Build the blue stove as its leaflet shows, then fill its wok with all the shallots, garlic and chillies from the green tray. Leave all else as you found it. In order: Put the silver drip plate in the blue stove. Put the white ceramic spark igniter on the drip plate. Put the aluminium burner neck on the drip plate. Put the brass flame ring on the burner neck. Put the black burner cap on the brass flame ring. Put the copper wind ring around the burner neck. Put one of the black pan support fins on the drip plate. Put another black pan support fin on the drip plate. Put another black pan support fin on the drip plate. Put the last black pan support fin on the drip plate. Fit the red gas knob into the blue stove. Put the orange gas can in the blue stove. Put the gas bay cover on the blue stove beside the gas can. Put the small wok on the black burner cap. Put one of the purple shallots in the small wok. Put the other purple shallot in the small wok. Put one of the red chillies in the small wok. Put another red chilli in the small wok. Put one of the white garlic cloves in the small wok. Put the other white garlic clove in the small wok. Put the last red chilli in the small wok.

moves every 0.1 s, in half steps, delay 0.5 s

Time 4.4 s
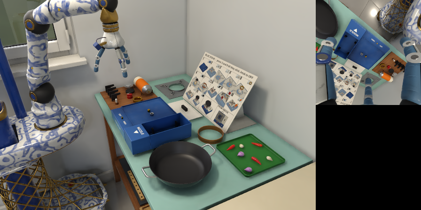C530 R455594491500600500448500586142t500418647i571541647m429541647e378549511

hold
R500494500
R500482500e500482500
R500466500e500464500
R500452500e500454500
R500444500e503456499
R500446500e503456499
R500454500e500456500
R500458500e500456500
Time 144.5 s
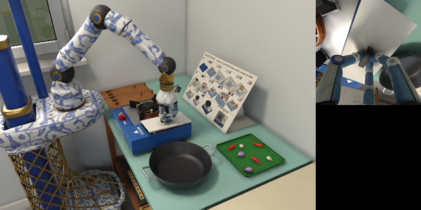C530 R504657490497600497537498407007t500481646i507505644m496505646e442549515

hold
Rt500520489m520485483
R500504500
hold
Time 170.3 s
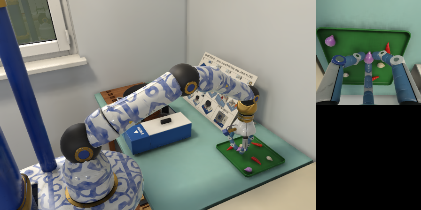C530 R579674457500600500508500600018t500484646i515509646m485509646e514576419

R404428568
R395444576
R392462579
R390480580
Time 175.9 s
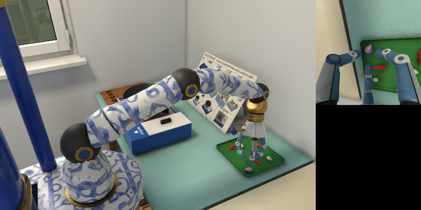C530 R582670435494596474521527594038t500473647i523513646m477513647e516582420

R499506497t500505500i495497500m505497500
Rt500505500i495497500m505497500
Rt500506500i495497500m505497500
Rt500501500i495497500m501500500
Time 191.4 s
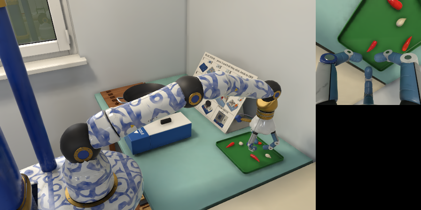C530 R593667446500600500583500556030t500477633i520511632m480512633e519587418

R501540511500502500500
R500560517
R502564518501502498500
R501556515501502498500
R501542509t500502500i498499500m502498500
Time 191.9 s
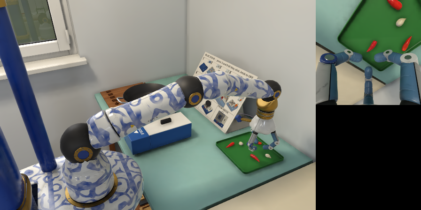C530 R593667446500600500583500556030t500477633i520511632m480512633e519587418

R501530504t500505500i496498500m504497500
R499526502i496498500m504497500
R500514500t500504500i496498500m505497500
Rt500503500i496498500m504498500
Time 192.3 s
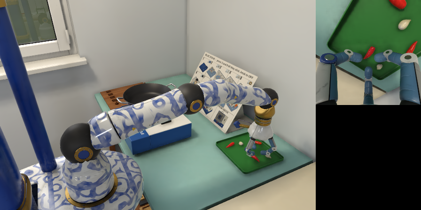C530 R593678449500600500583500555030t500477633i520511632m480512633e520595420

Rt500503501i496498501m504498501
Rt500499500i499500500m501500500
Rt500501499i498499498m502498498
R500508500t500503497i495497496m505497496
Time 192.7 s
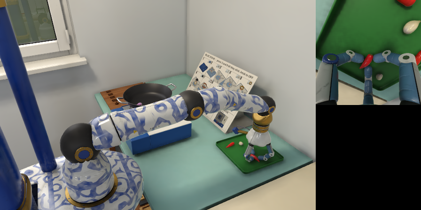C530 R593685451500600500584500555022t500481632i517509632m484509632e521601421

Rt500503498i496497497
Rt500503499i496497498
Rm503497499
hold
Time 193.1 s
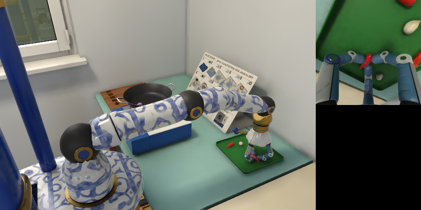C530 R593685451500600500584500555016t500483632i514508633m487508633e521601421

Ri498497499m502497499
hold
R498500499
R497482501
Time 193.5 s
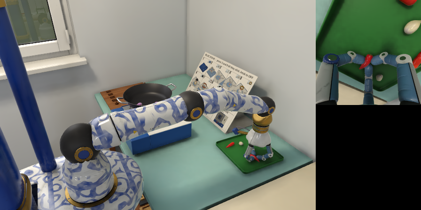C530 R593685451500600500584500555013t500483631i511508630m489507630e521601421

R492456504
R474430519t500505498i498496499m502496499
R455414533
R437402546
R427392551
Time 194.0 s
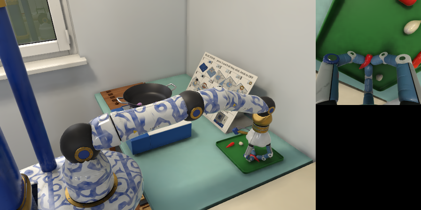C530 R593685451500600500584500555013t500483631i511507631m489507631e521601421

R422390553t500506497i498496498m502496498
R422390555
R415398562
R409410566
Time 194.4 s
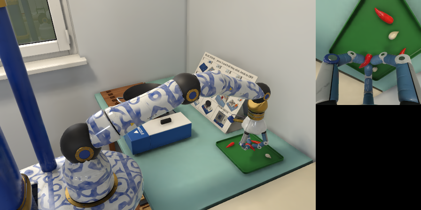C530 R587670456501600500584499555012t500483632i511507631m489506631e517587422

R401428572
R395442578
R387460582t500505497i499495498
R385478583
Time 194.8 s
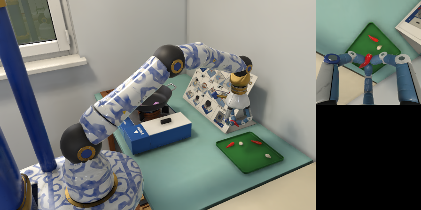C530 R571648467501600500584499555012t500483632i511507631m489506632e505566425

R385492583
R386502583
R386512583
R385524583
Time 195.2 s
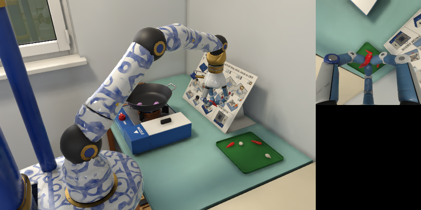C530 R550633483501600500584499555012t500483632i511507631m489506632e492554429

R387534582
R390542580
R393552577
R396556574
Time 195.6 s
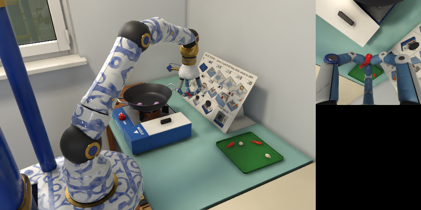C530 R526632501501600500584500555012t500483632i511506631m490506631e481550435

R410554564
R432548550
R460546529
R483542511
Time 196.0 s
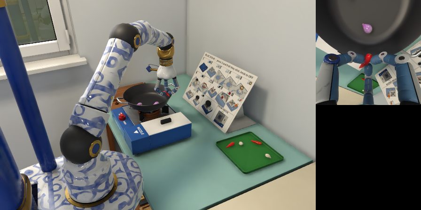C530 R503640518500600500584500555012t500483632i511506631m490506631e473553445

R497526501
hold
hold
hold
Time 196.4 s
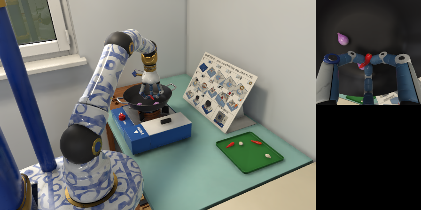C530 R486651531500600500584500555012t500483632i512506631m490506631e466562455

hold
R501498498t500504497i499497499m501497499
R501496496t500502499i500499500m500499500
Rt500499500i501500500m499500500
R501494498t500499500i501501500m499501500
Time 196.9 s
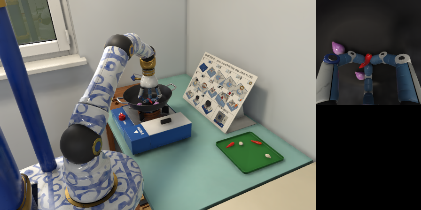C530 R485656531500600500584500555012t500483632i512506631m490506631e465564457

R508474494500498500500t500498500i502501500m498501500
R520452486500492500500t500501500i500500499m500500499
R550436466500476500500t500498500i503501500m497501500
R580434447502458501500t500495499i506503500m493504500
R601434433502450501500t500494500i506504501m492504501
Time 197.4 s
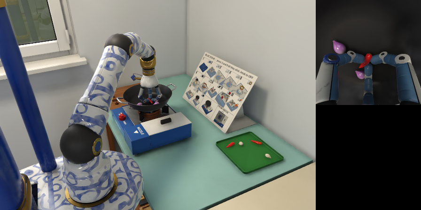C530 R485655531500600500584500555014t500482633i512507632m489506632e465564457

R610438428503448499500t500498500
R612450427503448499500
R615464425503446499500i501501501
R617480424503446499500
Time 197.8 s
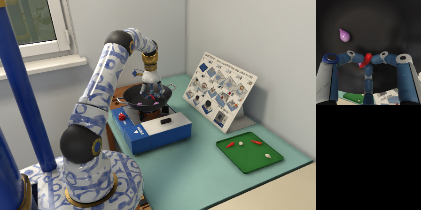C530 R490647527500600500579500561016t500481633i513508631m488507631e467559453

R618494422503448499500i501500500
R618512422503446497500
R615530424503444497500
R608554427503444497500
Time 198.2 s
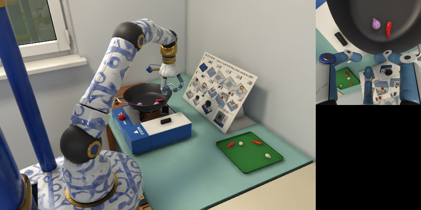C530 R512634513500600503551497586029t500477633i519511632m481511632e477551440

R601572433504444495500
R591590440504446495500
R582600446504448495500
R575604450505450493500
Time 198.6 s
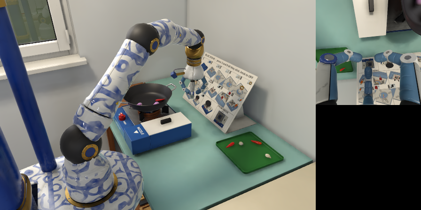C530 R537633496500600506515494599030t500477633i520512633m480511632e489551430

R566598455505454493500
R550574466502464494500
R535550478501476496500
R516524491501488498500
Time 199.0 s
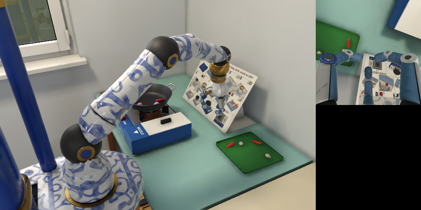C530 R560650480499600508470492595030t500477633i520511632m480511632e506564422

R505508498
hold
hold
R499516502501500498500
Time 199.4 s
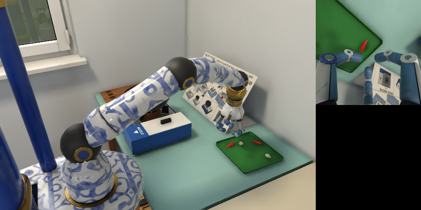C530 R572666472499600510445491583030t500477633i520511632m480511632e514574419

R499534504501498498500
R500550506
R499552508501498498500
R498546506
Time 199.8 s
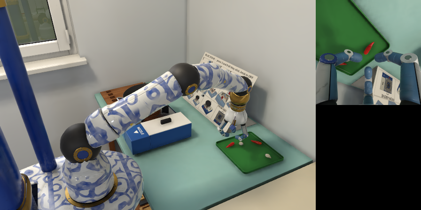C530 R574670471499599510441491580030t500477633i520511632m480511632e515577418

R499534504t500503500i498499500m502499500
R499526502t500505500i496498500m504498500
R499520502t500505500
R500512500t500504500i496498500m504498500
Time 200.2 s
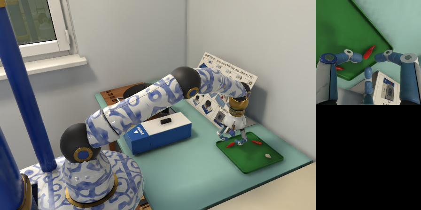C530 R574677472500599510440492579030t500477633i520511632m480511632e516580419

Rt500502501i496497500m504498500
R499506502t500499501i496497500m504498500
Ri500499500m501499499
Rt500500499i498499498m503497497
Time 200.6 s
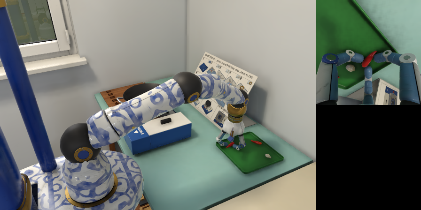C530 R574684473500599510439492579024t500481632i518510632m482510632e517585420

Rt500503499i497498497m504496496
hold
hold
Ri498498499
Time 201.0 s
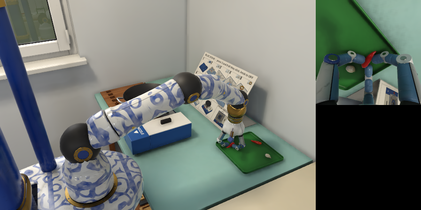C530 R574685473501599510439492579017t500483631i513508632m486509633e517585421

hold
Rt500503500m503496498
hold
R500500500
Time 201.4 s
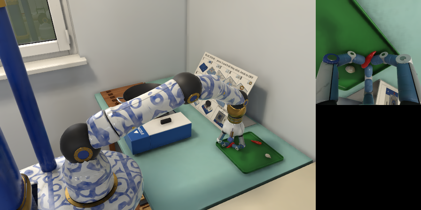C530 R574685473501599510439492579015t500483630i512507630m487508631e517586421

R497482501
R492458504i500497500m503496498
R476434513t500505498i499497500m503495498
R457422525
R439408536497498501500
R426398542496498501500
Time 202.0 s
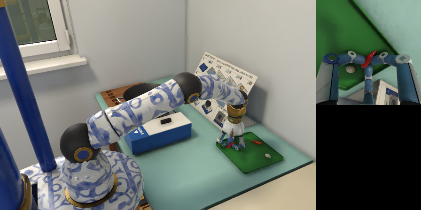C530 R574685473501599510439492579014t500484631i511507630m487508631e517586421

R421396545496500501500
R418398548
R413410550497500503500
R403422555495500502500t500506497i499497499
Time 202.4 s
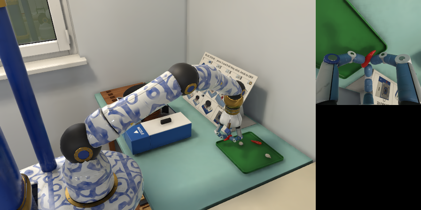C530 R570673476501599511439492579014t500483632i511507631m488507632e514576420

R394440563
R386456566495500502500
R383476568
R383490568497500501500
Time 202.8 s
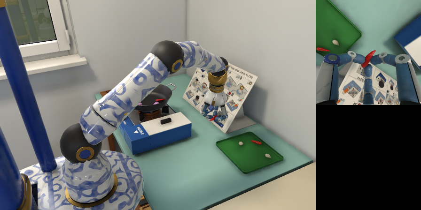C530 R554652485501600509439494579014t500483632i511507631m487507632e503560423

R383502568497500501500
R381510569497500501500
R383522569497498501500t500505496i500496499m502495498
R386528566497498501500
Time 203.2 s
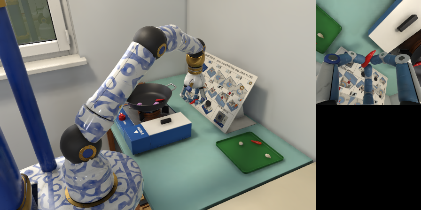C530 R532639498501600506439496579013t500484632i511507632m487507632e491552428

R389534565497500501500
R390540561497500501500
R406542552498500499500
R429540541
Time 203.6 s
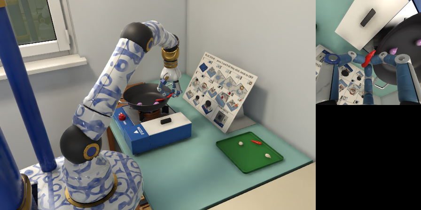C530 R508639512500600504439497579013t500484632i511507632m487507632e482551437

R460538524
R484538509
R497524501
hold
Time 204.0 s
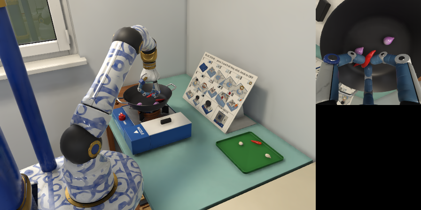C530 R484646526500600501439499579014t500484631i512506632m487507632e473558449

hold
hold
hold
R502500501497500501500t500504497i500498499m502496498
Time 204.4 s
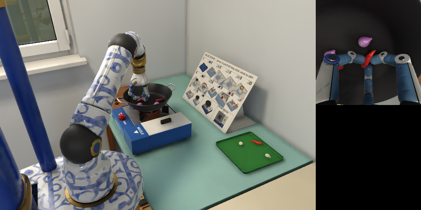C530 R474654532500600500439500579014t500484631i512506632m487507632e469564455

R503500503497502501500t500501499i500499500m501499500
Rt500499500i501500500m499500500
R504496501t500499500i501501500m499501500
R510476495t500498500i502501500m498501500
R524454487500504500500t500501500i501500500m500500499
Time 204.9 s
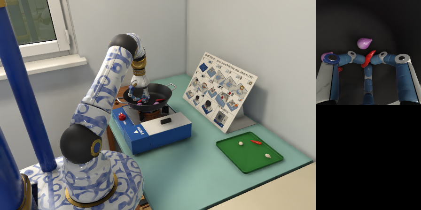C530 R474655532500600501439499579014t500484631i512506632m487507632e469564456

R555440468500510500500t500498500i503501500m497501500
R588438452500514500500t500494500i508504500m493504500
R611438441501516498500t500493501i507505501
R616442439501518498500t500497501
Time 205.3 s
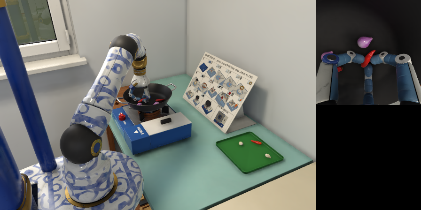C530 R475655533499600500440500580016t500482632i512507632m487508632e469565456

R619452437498520499500i503502501
R624462435498520499500
R627474434500518500500
R625484433500518500500
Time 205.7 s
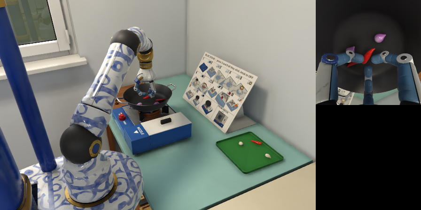C530 R485644527500600500445500583023t500479632i516508632m484509632e473558450

R627496434500518500500
R627508434499518497500
R624524435499520497500
R622540434501520498500
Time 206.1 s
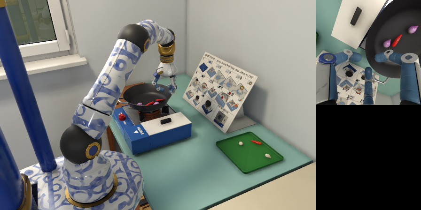C530 R510634513500600500456500590032t500476633i521512633m479512632e481553439

R616560439501520498500
R609574442501520498500
R599588447501520498500
R594596450501518498500
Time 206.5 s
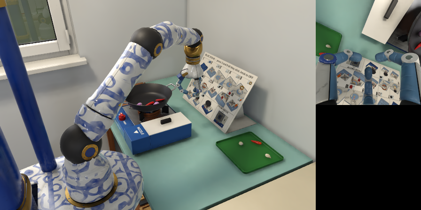C530 R537633499500600501468499595033t500476633i521512633m479512632e491555433

R588598454501518496500
R577592461501516496500
R559572470501512498500
R541548480501508498500
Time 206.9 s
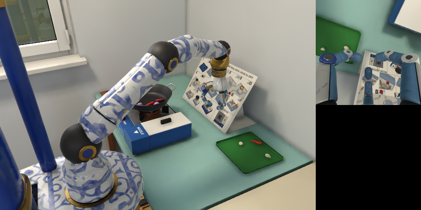C530 R561644486500600501483500598033t500476633i521512633m479512632e503566430

R520524490
R507508498
hold
hold
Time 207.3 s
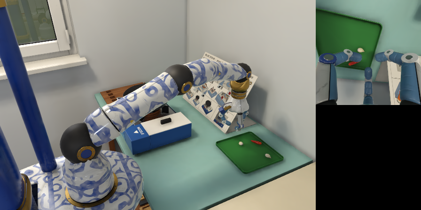C530 R579664475501600501496499600033t500476633i521512633m479512632e513585429

R501514503
R501532503
R501548503501502498500
R501552503
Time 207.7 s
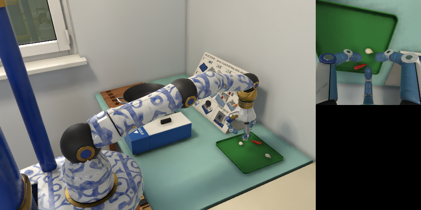C530 R585670472501600501499499600033t500476633i521512633m479512632e516594429

R501544503
R502534501t500504500i497499500m502499501
R502524501t500506500i496498500m504498501
R502520501i496497500m504498500
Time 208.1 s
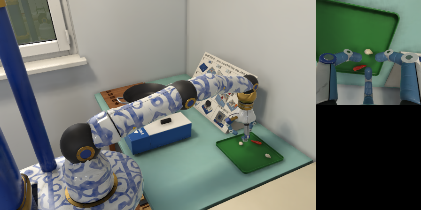C530 R585673473502600501499499600033t500476633i521512633m479512632e516597430

R502512501t500504500i496497500m505497500
R500508500t500503500i496498500m505497500
Ri496498501m504497500
Rt500503501i496498501m504497500
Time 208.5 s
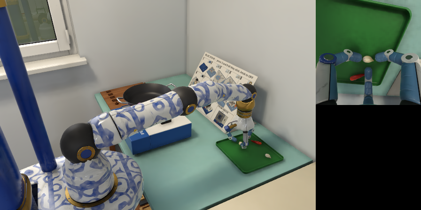C530 R585683473502600501500499600032t500477633i521512633m479512632e516602430

Rt500500501i501500501m500500501
Rt500500499i499499499m502499498
Rt500501498i496498497m505497496
R498506499t500502498i495497497m506497496
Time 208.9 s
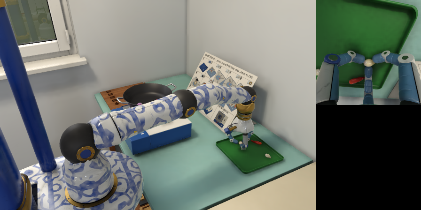C530 R585685473503600501500499600019t500483632i516509632m485509633e516605431

Rt500503499
hold
hold
R497482501
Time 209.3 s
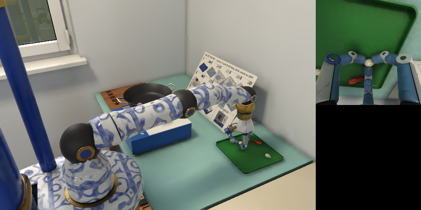C530 R585685473503600501500499600015t500485632i514508632m487508632e516605431

R493456502
R478428509
R456412518
R438396527499500502500
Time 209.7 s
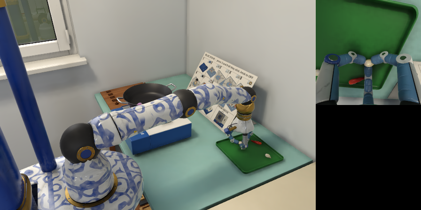C530 R585685473503600501500499600014t500485631i513507631m487507631e516604430

R430388531
R428384532
R423386533
R415394536499500504500
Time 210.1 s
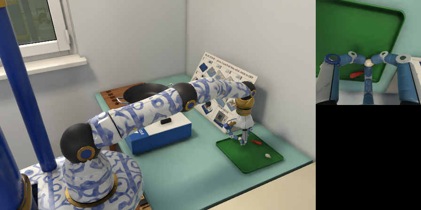C530 R583677474503600501500499600014t500485631i513507631m488507631e515595430

R405404541
R393424547
R382446552
R375468556499500504500
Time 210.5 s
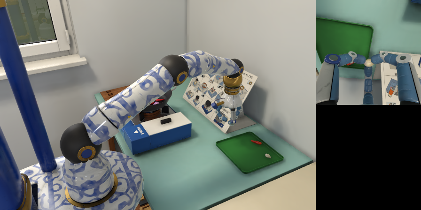C530 R570655481503600501500499600014t500485631i513507631m488507631e507572429

R372486557
R370502557
R371516555
R378530553
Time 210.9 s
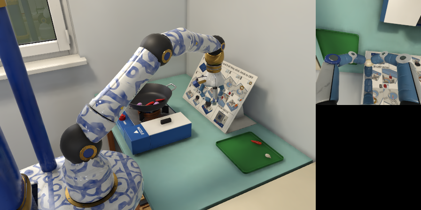C530 R551635489502600501500499600014t500485631i513507631m488507631e495557430

R380542552499500502500
R383554551
R388560548499500502500
R405560541
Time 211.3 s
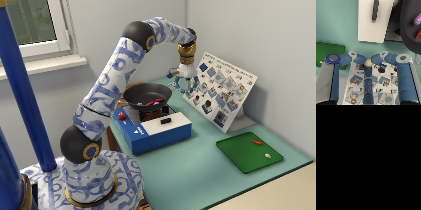C530 R521632503501600501500499600014t500485631i513507631m488507631e480548434

R428554532
R460548518i495497497m504497498
R485542507
R497524501
